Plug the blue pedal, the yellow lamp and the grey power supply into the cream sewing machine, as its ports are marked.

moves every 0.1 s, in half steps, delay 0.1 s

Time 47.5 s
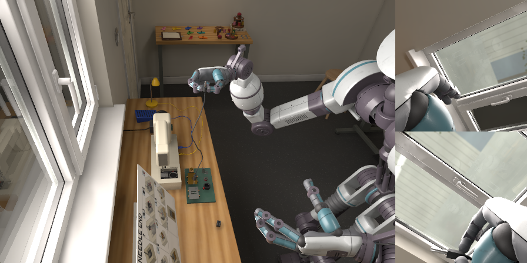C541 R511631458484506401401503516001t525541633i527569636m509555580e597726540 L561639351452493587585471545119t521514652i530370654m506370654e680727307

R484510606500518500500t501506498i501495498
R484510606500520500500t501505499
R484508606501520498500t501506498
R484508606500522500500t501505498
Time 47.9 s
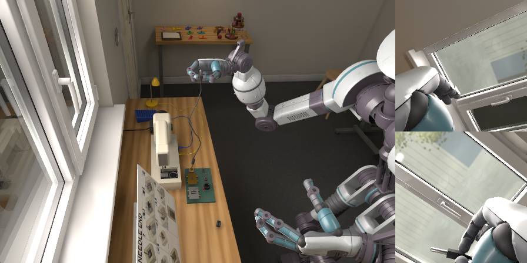C541 R508633481471506404404503529001t525541633i528569636m509556579e605727550 L561639351452494587585471545119t521514652i530370654m506370654e680727307

R482508605500522500500t501506498i500495497
R483512603500522500500t501506497i501494496
R483508603500524500500t501507497i501493496
R483510603500524500500t501508496
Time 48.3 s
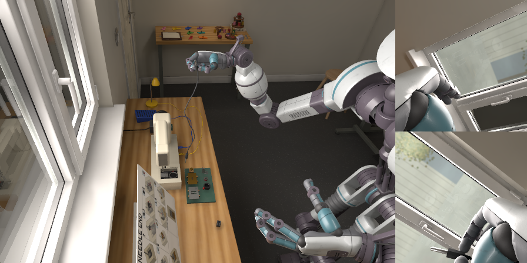C541 R504634503457506410410503543001t525541633i527569636m509556579e613728558 L561639351452493587585471545119t521514652i530370654m506370654e680727307

R482510605498526499500t501507497
R482512605499526498500t501508497
R483512603501526498500t501509496i501492496
R481512603500528500500
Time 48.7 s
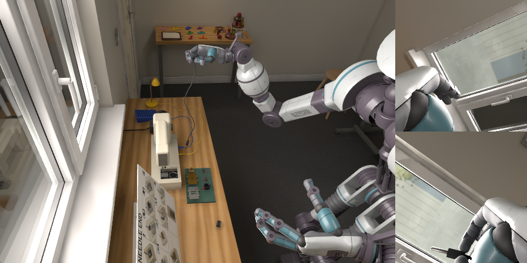C541 R500636525442505418419504558001t525541633i527569635m509556579e618729562 L561639351452494587585471545119t521514652i530370654m506370654e680727307

R479514602500528500500
R477516602500528500500
R475516601500530500500
R471516600500530500500
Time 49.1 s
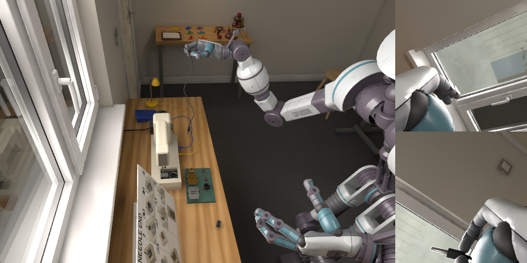C541 R496638547428505431431504572001t525541633i527569635m509556579e621729563 L561639351452494587585471545119t521514652i530370654m506370654e680727307

R467516595500530500500
R466516590500530500500
R466518582501528498500
R467518576501526498500
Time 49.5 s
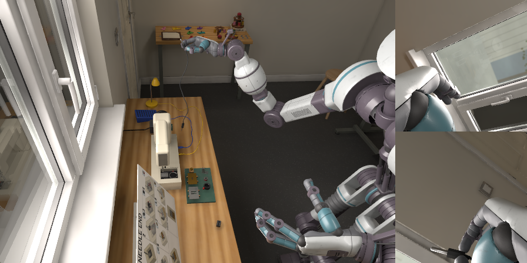C541 R489641568416505447447503585001t525541633i527569635m509556579e620730562 L561639351452494587585471545119t521514652i530370654m506370654e680727307

R469514568500524500500
R471514561500524500500
R473512553500522500500
R476510545500518500500
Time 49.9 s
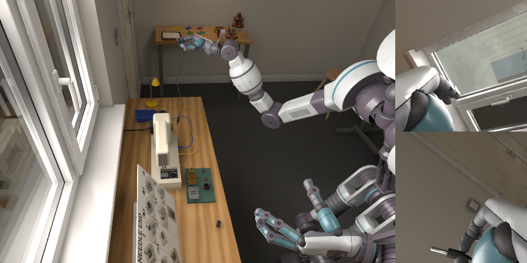C541 R483644584408506461461503592001t525541633i527569635m509556579e616729559 L561639351452494587585471545119t521514652i530370654m506370654e680727307

R480510538500516500500e483496487
R483510533500514500500t501508497i501493497
R486506527500510500500
R489506520500508500500t501506498i501495498
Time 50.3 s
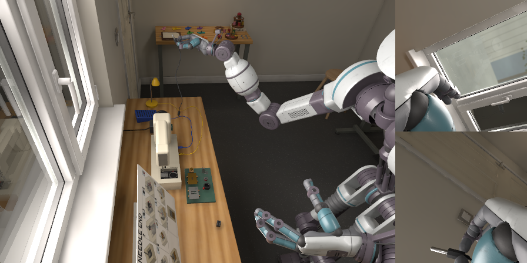C541 R479646593404506472472503596001t525541633i527569636m509556579e613729556 L561639351452494587585471545119t521514652i530370654m506370654e680727307

R492502514500506500500t501504498i501496498
R494502507500504500500
hold
R499500502500502500500m500499501
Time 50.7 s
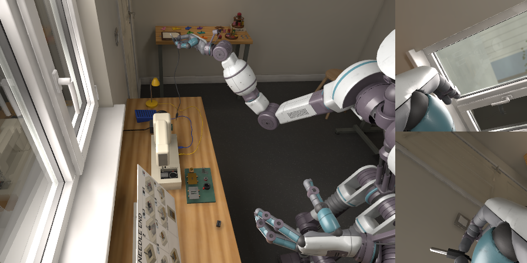C541 R477647597403506476476504597001t526541633i527570636m509556579e611728555 L561639351452494587585471545119t521514652i530370654m506370654e680727307

hold
hold
R501506498
R502512499
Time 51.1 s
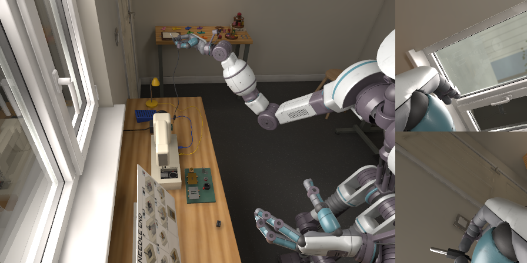C541 R477647597403506476477503597001t526541633i527569636m509555580e611728555 L561639351452494587585471545119t521514652i530370654m506370654e680727307

R504522501501500496500
R508532502500500494500
R514546504500500492500
R519556505501500490500e538520506
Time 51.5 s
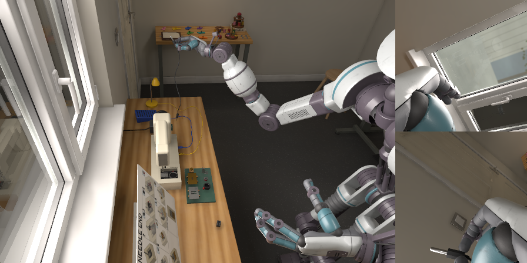C541 R478651597403508477477504597001t526541633i527569636m509555580e613730554 L561639351452494587585471545119t521514652i530370654m506370654e680727307

R533562509502502486500e548522513
R547566510502502484500
R560572514503502482500
R566570516503500480500t501505498i501495497
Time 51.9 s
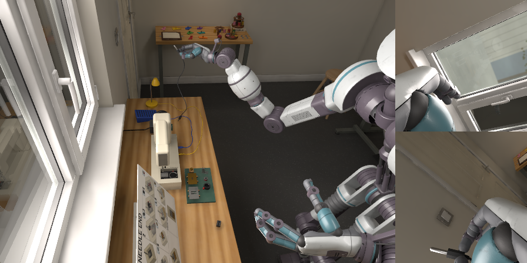C541 R484664599404517478478505597001t526541633i527569636m509555580e622735556 L561639351452494587585471545119t521514652i530370654m506370654e680727307

R569572512503500480500t501506498i501494497m500501499
R568572510501500480500t501507497e574522516
R569576506502502478500t501508497i501493497e576520512
R567574503502502478500t501509496i501492496e572518509
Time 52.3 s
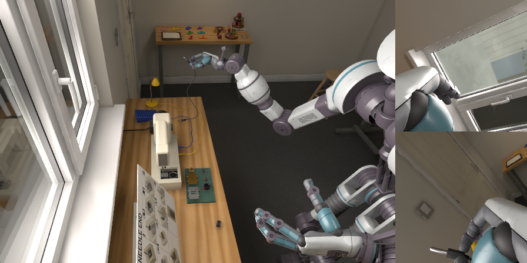C541 R498680601407530479480506598001t526541633i527569636m509556579e637740558 L561639351452494587585471545119t521514652i530370654m506370654e680727307

R563576496504502478500e568518502
R556580490504500478500e565518499
R549580478502500478500e556516492
R543580464502500476500e549516486
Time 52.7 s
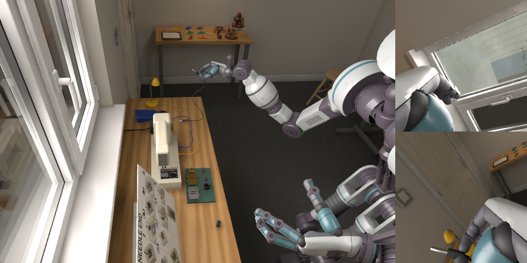C541 R511696600412544481482507598001t526541633i527569636m509556579e651744559 L561639351452494587585471545119t521514652i530370654m506370654e680727307

R536576450502502476500t501508497i501493496e540516482
R530574442502502476500i501492496
R524574440502502478500t501509496
R516576440504500476500
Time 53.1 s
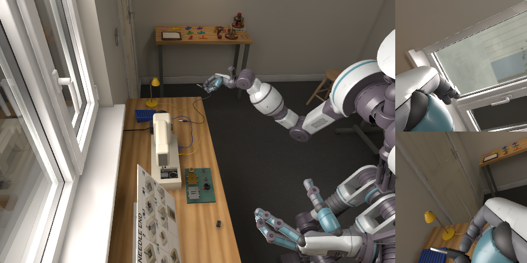C541 R520713591420558483485508599001t526541633i527569636m509556579e660748555 L561639351452494587585471545119t521514652i530370654m506370654e680727307

R507580442504500476500t501508497i501493497e509510482
R499578442502500476500t501508496i501492496e500508484
R495580441502502476500t501508497i501493497e493510481
R493580442502502478500t501507497i501494497e487510480
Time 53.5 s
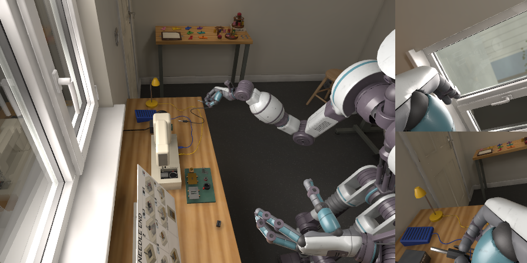C541 R522730579430570485487508599001t525541633i527569636m509556579e663751550 L561639351452494587585471545119t521514652i530370654m506370654e680727307

R487584447502500476500t501506497i501495497
R482582452502500476500t501504498i501496498
R475584454502500476500
R468584456502502476500e458502479
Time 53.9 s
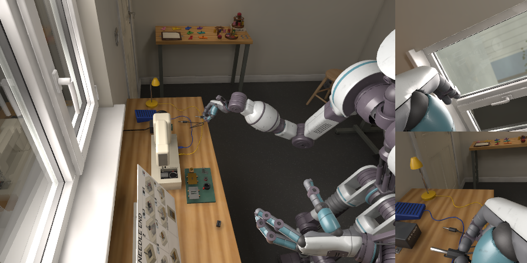C541 R520748569443581487490508599001t526541633i527569636m509556579e659753545 L561638351452493587585471545119t521514652i530370654m506370654e680727307

R460582464502502476500
R456578472504500478500t501506498i501495497
R456570480502500484500i501494497
R459558485t501507497i501493496
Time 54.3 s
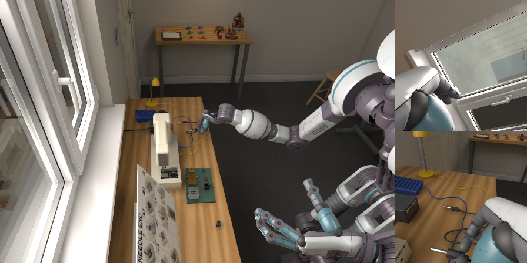C541 R513765562457590490492508599001t526541633i527569636m509556579e649753540 L561639351451494587585471545119t521514652i530370654m506370654e680727307

R463546490501500498500t501508496
R471536492t501509496i501492496e479496492
R480522497
R488512499
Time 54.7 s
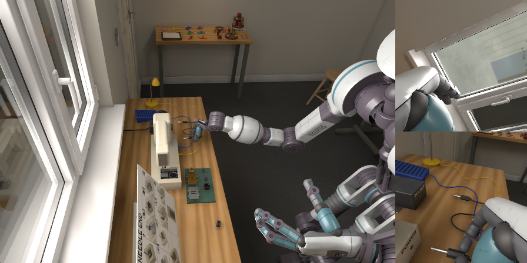C541 R506776559460591490493507599001t526541633i527569636m509556579e642752537 L561639351452494587585471545119t521514652i530370654m506370654e680727307

Rt501506498i501494498
R498502499t501504499i501496499
Ri501496498
R500500500
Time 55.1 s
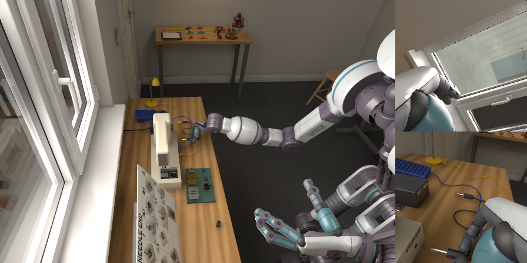C541 R504778559460591490493507599001t526541633i527569636m509556579e641752536 L561639351452494587585471545119t521514652i530370654m506370654e680727307

R498500499m500499501
R489508501498498506500
R481516501497496510500
R477520502499496510500t500505498
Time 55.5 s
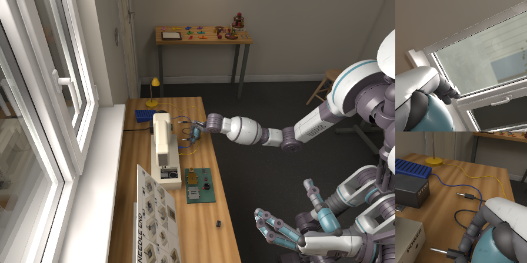C541 R503778559459590490492508599001t526541634i527569636m509555580e641752536 L561639351452494587585471545119t521514652i530370654m506370654e680727307

R477514500499498510500t501506497i501495497m500501499
R478506498t500505498i500496498
R480502497
R482500497m500500501
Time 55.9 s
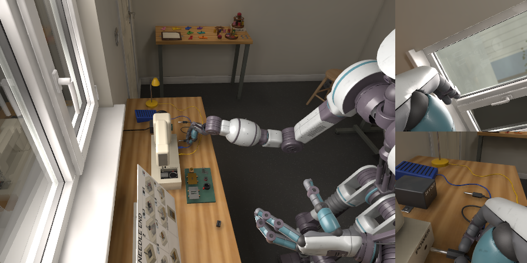C541 R498781559454588488490508599001t526541633i527569636m509556579e641752535 L561639351452494587585471545119t521514652i530370654m506370654e680727307

R485500496
R490498497
R496500499
hold
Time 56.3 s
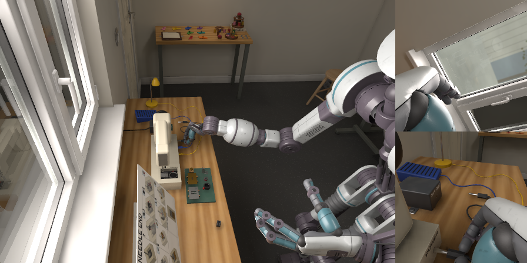C541 R495781559453588488490508599001t525541633i527569636m509556580e637752534 L561639351452494587585471545119t521514652i530370654m506370654e680727307

hold
Rt501506497i501495497
R498500499500502500500t502509496i502492496m500499501
R492500498501508498500t502513494i502489494m500499500
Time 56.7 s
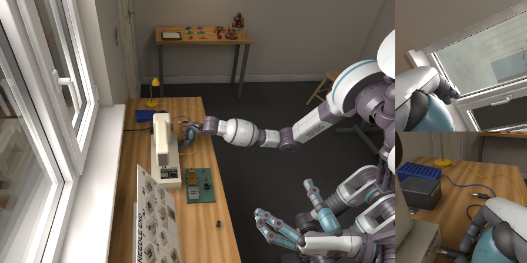C541 R495781559453588489490508599001t525541633i527569636m509556580e637752534 L561639351452494587585471545119t521514652i530370654m506370654e680727307

R487498494501514498500
R481498495501514498500t502515493i502487493m500500499e469494484
R478500496500510500500t503517492i503485491
R478502498500508500500t504520491i504483490m500501499
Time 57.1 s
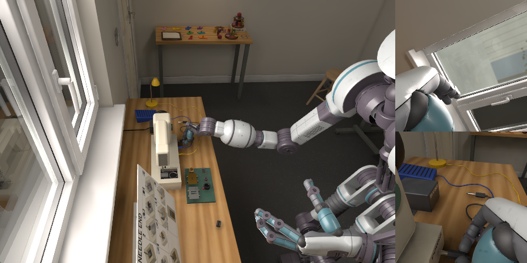C541 R493781558453588492498508600000t524541633i527569636m509555580e633751531 L561639351452493587585471545119t521514652i530370654m506370654e680727307

R476502496501506498500t504522489i504480488
R474502497501504498500t506524487i505478486
R469504498t507526485i506476484
R472506497500502500500t505526485i505476483
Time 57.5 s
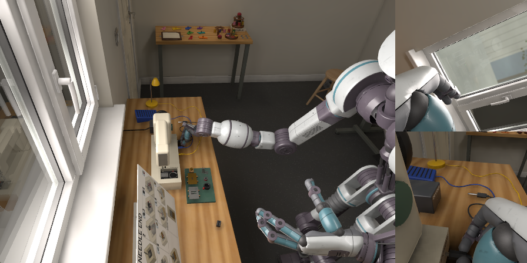C541 R490781558453588494501508600000t522542633i527569636m509556579e629750529 L562638351452493587585471545119t521514652i530370654m506370654e680727307

R476506498
Rt506525486
hold
R482506499
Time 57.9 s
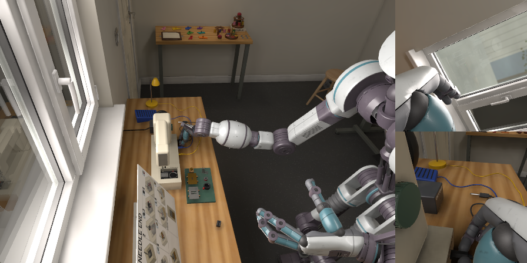C541 R488781558453588494502508600000t521542632i528569636m509556579e627750528 L562638351452493587585472545119t521514652i530370654m506370654e680727307

hold
R484506500
R489504501500496500500
R496502501500492500500
R500500500500492500500
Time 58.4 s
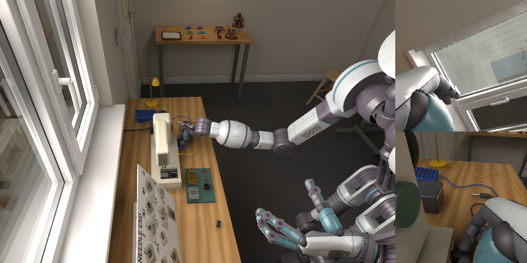C541 R488781558453588493500508600000t521542632i528569636m509556579e627750528 L562638351452493587585471545119t521514652i530370654m506370654e680727307

R502500501500494500500
hold
hold
Rt505522488i504478485m500500499
Rt505520490i504480487
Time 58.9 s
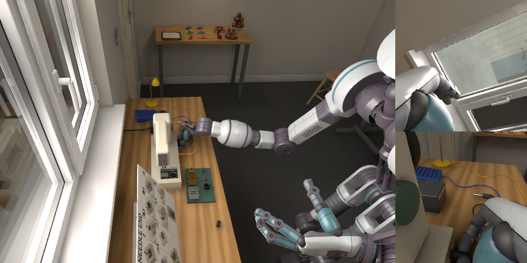C541 R488781558453588492497508600000t522542633i528569636m509556578e629750530 L561639351452494587585471545119t521514652i530370654m506370654e680727307

Rt504517492i503483490
Rt501506498i501494497
Rt500499500i501500500m500500501
Ri501501500
Rt500499500
Rt500499500i500501500
R500500500t500497500i499503500
Rt501493500i499509499m500499504
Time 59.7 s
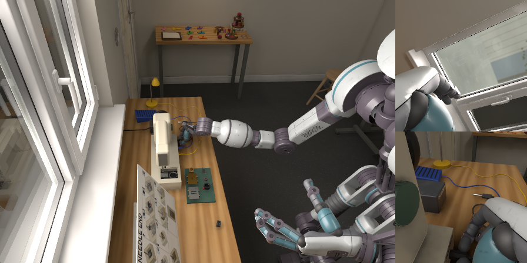C541 R488781558453588492497508600003t522540633i528571636m509556579e629750530 L561639351452494587585471545119t521514652i530370654m506370654e680727307

Rt502493500i498511499m500500507
Rt502496500i499506499m500500507
Ri499501500m500500507
Rt501499501m500499506
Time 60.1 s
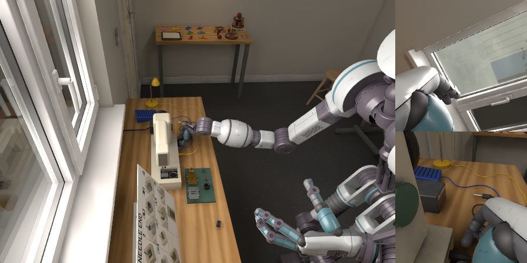C541 R489780558453588491497508600014t524534633i526581635m509556586e629750530 L561639351452494587585471545119t521514652i530370654m506370654e680727307

Ri500499500m500499505
hold
hold
R508488502t501497500i500502500m500500501
R516472502t500497500
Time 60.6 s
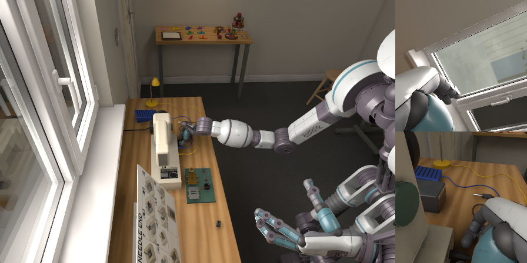C541 R489780558453588491497508600013t524534634i526580635m509554592e629750530 L561639351452494587585471545119t521514652i530370654m506370654e680727307

R526452505502500501500t500499500e516502517
R533442509504502499500t499501500e519502522
R535446524504502499500t500502500
R529458539504502499500t500502500
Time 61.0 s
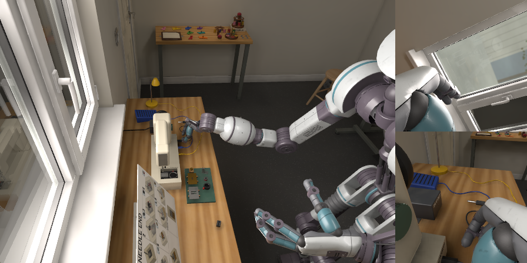C541 R493772558453588493497506600015t525532634i526582635m509554593e632751533 L561639351452493587585471545119t521514652i530370654m506370654e680727307

R519478561504502501500
R511494582506504502500
R507500597506504500500e510484546
R508502603506504500500e509480550
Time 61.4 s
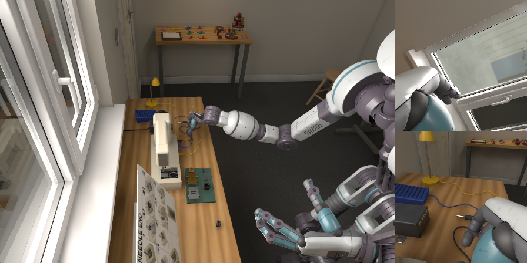C541 R498766570452588497499503600014t525534634i526582635m509554593e636750539 L561639351452493587585471545119t521514652i530370654m506370654e680727307

R507506607508504502500e510482548
R510518604508504502500e512486540
R508530585506504502500e511490530
R505538566506504502500
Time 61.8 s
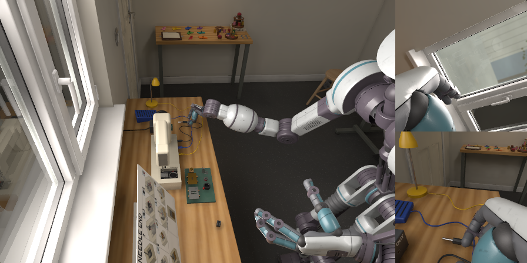C541 R499768592452588502502498600014t525534634i526582635m509554593e637746548 L561639351452494587585471545119t521514652i530370654m506370654e680727307

R504536540
R501526521504502501500
R500512508
hold
